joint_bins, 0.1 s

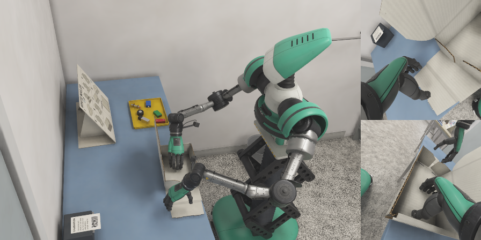R joints 39 23 -38 88 64 -76 -47, 488 -41 867, 2 0 -100, 15 99 0, 67, tips 15 6 124, 21 87 125, 4 89 125, -12 88 122, -27 87 110. L joints 50 47 -48 91 55 -73 18, 545 235 899, -21 3 -98, -95 24 21, 73, tips 14 -3 124, 21 -91 126, 4 -91 125, -12 -91 122, -27 -93 108. Torso joints 303. Base. Camera 815 1210 2150, -20 -76 -62, -97 23 3

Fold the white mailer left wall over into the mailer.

128 128 128 129 128 128 129 138 128 128 128 128 128 128 128 128 128 128 128 128 128 128 128 125 128 128 127 127 131 128 193 128 128 128 128 128 128 128 128 128 128 128 128 128 128 128 128 128 128 128
